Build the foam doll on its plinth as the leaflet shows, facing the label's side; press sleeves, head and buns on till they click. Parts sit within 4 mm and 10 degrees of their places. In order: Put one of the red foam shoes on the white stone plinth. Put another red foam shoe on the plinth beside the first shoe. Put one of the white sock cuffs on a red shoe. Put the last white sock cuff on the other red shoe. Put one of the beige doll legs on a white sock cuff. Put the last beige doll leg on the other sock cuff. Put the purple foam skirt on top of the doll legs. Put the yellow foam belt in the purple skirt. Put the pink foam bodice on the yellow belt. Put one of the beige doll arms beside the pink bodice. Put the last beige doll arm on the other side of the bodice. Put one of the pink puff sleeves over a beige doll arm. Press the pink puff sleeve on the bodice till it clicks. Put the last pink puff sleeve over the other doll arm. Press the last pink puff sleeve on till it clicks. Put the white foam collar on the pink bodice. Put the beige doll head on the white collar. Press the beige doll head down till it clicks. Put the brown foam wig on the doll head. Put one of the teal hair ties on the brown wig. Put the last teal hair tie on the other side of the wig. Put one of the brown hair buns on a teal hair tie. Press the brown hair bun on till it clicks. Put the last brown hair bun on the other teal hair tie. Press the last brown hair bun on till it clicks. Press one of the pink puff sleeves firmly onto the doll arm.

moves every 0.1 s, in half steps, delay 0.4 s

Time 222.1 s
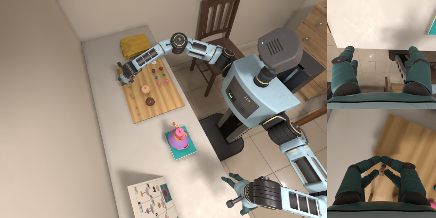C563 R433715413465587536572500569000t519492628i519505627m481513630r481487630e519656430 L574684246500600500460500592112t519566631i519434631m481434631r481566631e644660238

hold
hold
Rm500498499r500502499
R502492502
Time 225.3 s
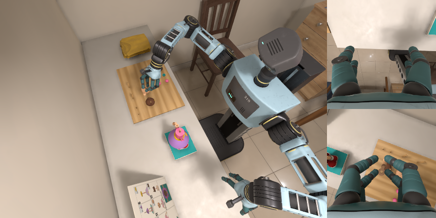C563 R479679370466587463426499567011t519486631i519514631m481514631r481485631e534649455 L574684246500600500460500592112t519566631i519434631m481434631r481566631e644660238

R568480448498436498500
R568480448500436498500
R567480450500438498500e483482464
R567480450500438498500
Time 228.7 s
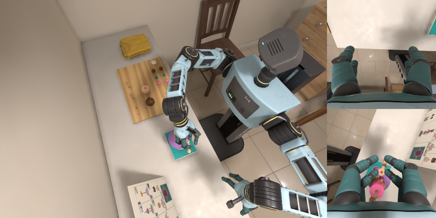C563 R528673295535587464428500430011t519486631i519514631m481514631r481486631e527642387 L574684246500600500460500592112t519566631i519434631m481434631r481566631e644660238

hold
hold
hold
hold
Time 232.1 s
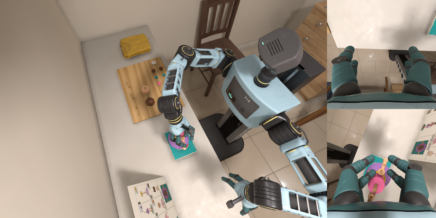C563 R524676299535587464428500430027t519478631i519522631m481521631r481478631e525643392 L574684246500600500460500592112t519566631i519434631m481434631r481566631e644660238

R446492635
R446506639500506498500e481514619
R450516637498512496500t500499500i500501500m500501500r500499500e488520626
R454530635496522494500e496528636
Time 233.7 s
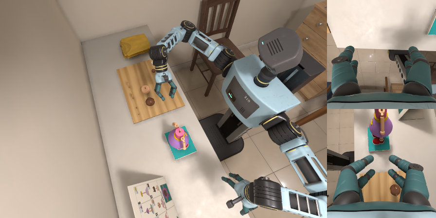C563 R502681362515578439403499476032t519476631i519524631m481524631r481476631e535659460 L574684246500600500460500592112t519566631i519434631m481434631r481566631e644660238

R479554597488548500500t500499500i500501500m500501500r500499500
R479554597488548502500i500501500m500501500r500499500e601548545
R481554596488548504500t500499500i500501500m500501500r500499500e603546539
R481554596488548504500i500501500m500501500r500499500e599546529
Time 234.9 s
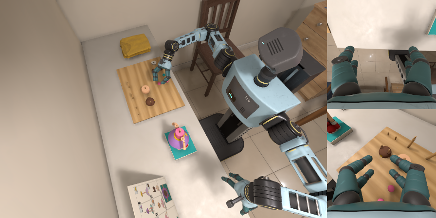C563 R490709407462562432413500549037t519473631i519527631m481527631r481473631e579679481 L574684246500600500460500592112t519566631i519434631m481434631r481566631e643660238

hold
hold
hold
hold
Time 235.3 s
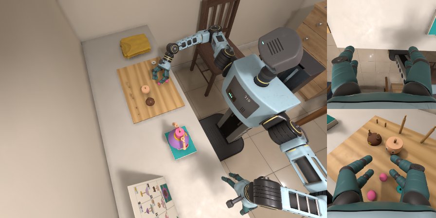C563 R488721417457561433416501555037t519473631i519527631m481527631r481473631e583682481 L574684246500600500460500592112t519566631i519434631m481434631r481566631e643660238

hold
hold
R502500498
R502500496
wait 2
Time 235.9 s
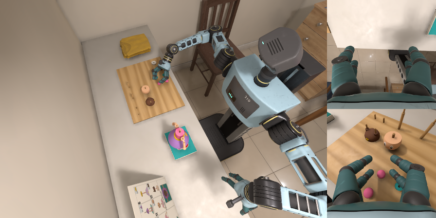C563 R488722418457562434416500555037t519473631i519527631m481527631r481473631e583682481 L574684246500600500460500592112t519566631i519434631m481434631r481566631e643660238

R502498500
hold
hold
hold
hold
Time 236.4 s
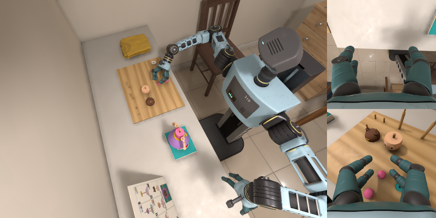C563 R488722417457562434416500555037t519473631i519527631m481527631r481473631e583681481 L574684246500600500460500592112t519566631i519434631m481434631r481566631e643660238

hold
R502510500
R502522500
R502530502
R502530502
R502528500
R502522500
hold
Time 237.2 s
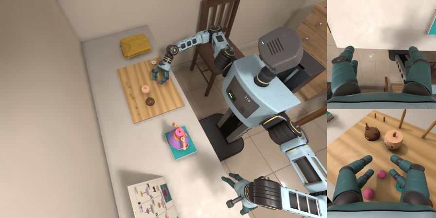C563 R488725417457562434416500555037t519473631i519527631m481527631r481473631e582681481 L574684246500600500460500592112t519566631i519434631m481434631r481566631e643660238

hold
hold
Rt500505500i500495500m500495500r500505500
hold
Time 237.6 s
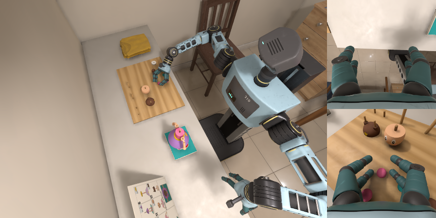C563 R488728417457561434416500555037t519473631i519527631m481527631r481473631e582682481 L574684246500600500460500592112t519566631i519434631m481434631r481566631e643660238

Rt500505500i500495500r500505500
Rt500505500i500495500m500495500r500505500
Rt500505500i500495500m500495500r500506500
Rm500495500
Ri500497499m500497499r500504499
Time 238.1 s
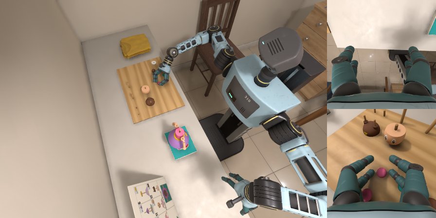C563 R488728417457562434416500555028t519478631i519522631m481524631r481476631e582681481 L574684246500600500460500592112t519566631i519434631m481434631r481566631e643660238

Rt500505498i500492497m500492497r500509497
Rt500499500i500499500m500497500r500504500
Rt500499501i500501501m500497501r500503500
Rt500498501r500503500
Rm500497500
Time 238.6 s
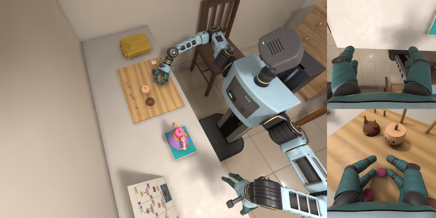C563 R488728417457562434416500555017t519483631i519517630m481520631r481480631e582681481 L574684246500600500460500592112t519566631i519434631m481434631r481566631e643660238

Ri500501500r500504499
hold
Rr500505499
R500492500
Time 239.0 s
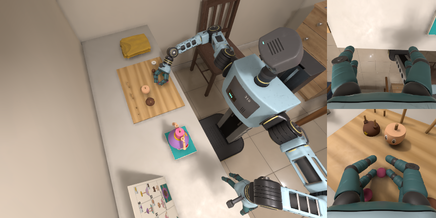C563 R488728418457562434416500555018t519482631i519517631m481518632r481481632e582681481 L574684246500600500460500592112t519566631i519434631m481434631r481566631e643660238

R500474498m500497499
R502444490500496502500r500505499e502500500
R507414474500490502500m500496499e494498500
R513396448500480502500e476496499
R518396422500468500500
R521404401500460500500
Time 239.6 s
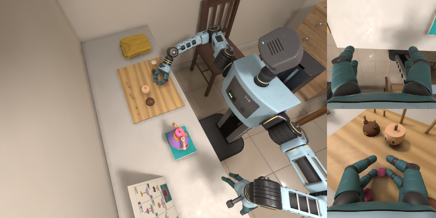C563 R488725417457562434416500555018t519483631i519517631m481519632r481482631e582681481 L574684246500600500460500592112t519566631i519434631m481434631r481566631e643660238

R523410389498454500500m500495499
R525414383498452500500
R527414381498452500500m500495498
R527414379498452500500r500504498
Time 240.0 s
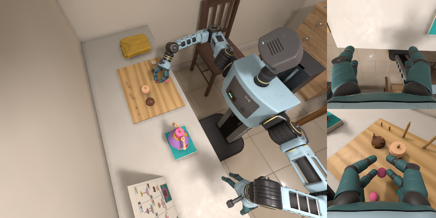C563 R490711409464562430411500545019t519483631i519517631m481519632r481482631e576680481 L574684246500600500460500592112t519566631i519434631m481434631r481566631e643660238

R527414379498452500500m500495498
R527416379500452500500
R527416379498452500500
R527416379498454500500e400434425
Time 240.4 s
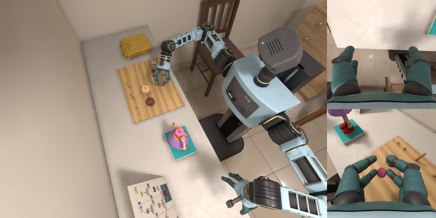C563 R494697390484562423402500521019t519483631i519517631m481518631r481482631e561673478 L574684246500600500460500592112t519566631i519434631m481434631r481566631e643660238

R527418379498454502500e406428413
R529422379498458502500
R534434377498462502500
R538448375498468500500m500495498
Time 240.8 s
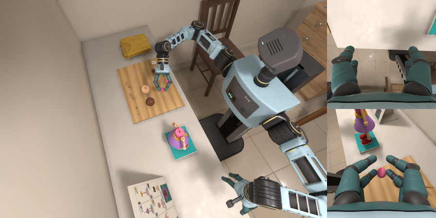C563 R498684371505562422400500494019t519483631i519517631m481518631r481482631e543664468 L574684246500600500460500592112t519566631i519434631m481434631r481566631e643660238

R542464375498476500500r500505499
R546478377498484500500e457466409
R547492383m500495499e466468415
R543500397498496500500r500505499e476474427
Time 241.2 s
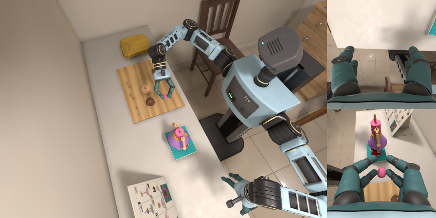C563 R503672351522562425404500471019t519483631i519517631m481518631r481482631e530654453 L574684246500600500460500592112t519566631i519434631m481434631r481566631e644660238

R534504421
R524504447
hold
hold
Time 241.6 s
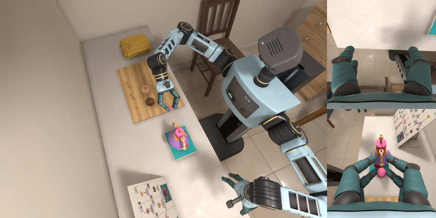C563 R510669330530562427408500462019t519483631i519517631m481518631r481482631e524648439 L574684246500600500460500592112t519566631i519434631m481434631r481566631e644660238

R504500500
hold
R502500502
hold
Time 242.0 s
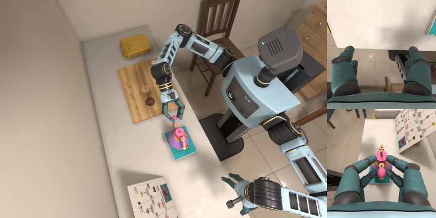C563 R513670323530562427408500462019t519483631i519517631m481518631r481483631e523647434 L574684246500600500460500592112t519566631i519434631m481434631r481566631e644660238

hold
R500500504
Rr500504499
hold
hold
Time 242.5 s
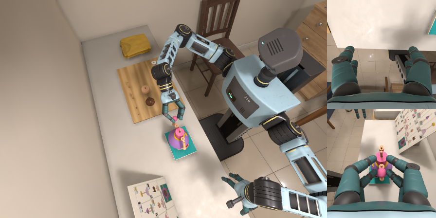C563 R513670323530561427407500462019t519483631i519517631m481518631r481483631e523647434 L574684246500600500460500592112t519566631i519434631m481434631r481566631e644660238

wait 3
R508502490
R515504476
R519506467
R517506466
R513510476
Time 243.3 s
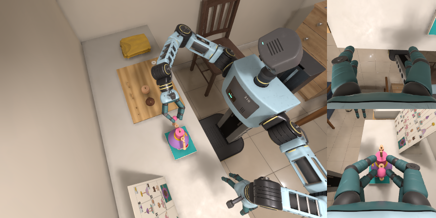C563 R513670322530561427407500462019t519483631i519517631m481518631r481482631e523647434 L574684246500600500460500592112t519566631i519434631m481434631r481566631e644660238

R506514488
R504520498m500494498
R502522502
R502520502r500506498
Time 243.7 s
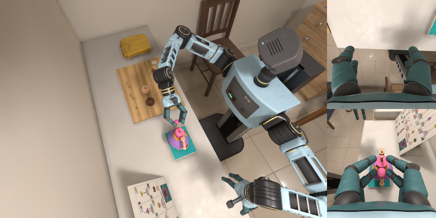C563 R516671317530561427408500462019t519483631i519517631m481518631r481482631e522647430 L574684246500600500460500592112t519566631i519434631m481434631r481566631e644660238

R502514502
hold
hold
hold
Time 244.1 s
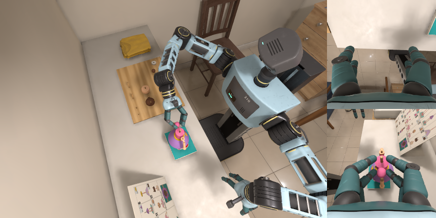C563 R516674317530561427407500462019t519483631i519517631m481518631r481481632e521648430 L574684246500600500460500592112t519566631i519434631m481434631r481566631e644660238

Rr500507498
Rm500493497
hold
Rt500492500i500508500m500502498r500498498
Rm500503498r500497498
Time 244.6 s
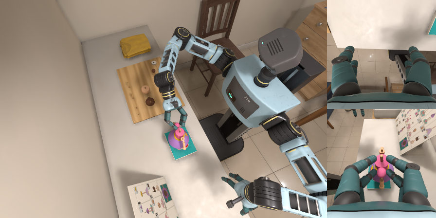C563 R516676316530561427407500462019t519483631i519517631m481518631r481481631e521648430 L574684246500600500460500592112t519566631i519434631m481434631r481566631e644660238

Rt500493500m500504498r500496498
Rm500504500r500496500
Rm500504501r500496501
Rm500504502
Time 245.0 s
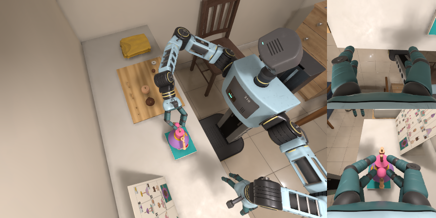C563 R516676316530561427407500462031t519476631i519523631m481520630r481480630e521648430 L574684246500600500460500592112t519566631i519434631m481434631r481566631e644660238

R502496502r500498501
R502490502
R502480502t500504499i500495499m500496499r500504499
R502474502t500513496i500481494m500481494r500518494
R502474502t500506498i500491498m500491498r500508498e504486496
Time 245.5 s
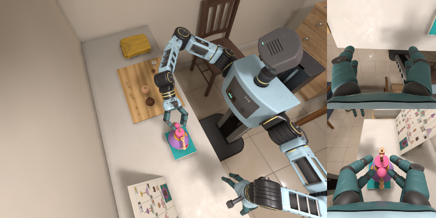C563 R516676316530561427407500462035t519475631i519525631m481525630r481476631e521648430 L574684246500600500460500592112t519566631i519434631m481434631r481566631e644660238

Rt500514495i500478492m500478492r500521492
Rt500495502i500508503m500508503r500492503
hold
Rt500498504i500504505m500505505r500495505
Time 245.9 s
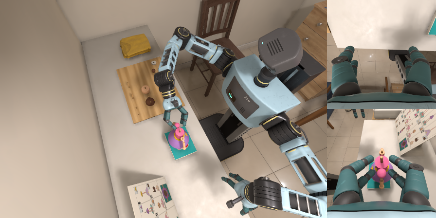C563 R516673316530561427407500462019t519482629i519517629m481517629r481483629e521647430 L574684246500600500460500592112t519566631i519434631m481434631r481566631e644660238

Rt500504501i500499502m500500502r500500502
Rt500504501
Rt500505500i500496500m500495500r500504500
Rt500501500i500499500m500499500r500501500
